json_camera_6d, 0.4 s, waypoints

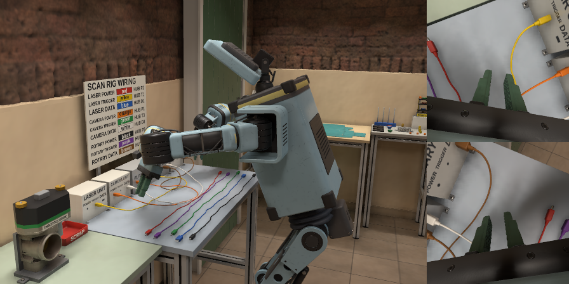R -76 75 2050, -13 79 60, 96 -5 27, 22. L -274 190 1535, -37 93 -2, -54 -20 82, 22. Base. Camera 1454, 1 -97 -23
{"right": {"position": [-0.076, 0.075, 2.050], "rotation": [-0.246, -0.612, 0.751, 0.961, -0.051, 0.272], "gripper": 0.022}, "left": {"position": [-0.274, 0.190, 1.535], "rotation": [-0.758, -0.310, -0.573, -0.538, -0.199, 0.819], "gripper": 0.022}, "base": [0.000, 0.000, 0.000]}

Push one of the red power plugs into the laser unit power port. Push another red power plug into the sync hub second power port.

{"right": {"position": [0.001, 0.078, 2.056], "rotation": [0.160, -0.614, 0.773, 0.985, 0.051, -0.164], "gripper": 0.022}, "left": {"position": [-0.234, 0.218, 1.441], "rotation": [-0.466, -0.241, -0.851, -0.854, -0.127, 0.504], "gripper": 0.022}, "base": [0.000, 0.000, 0.000]}
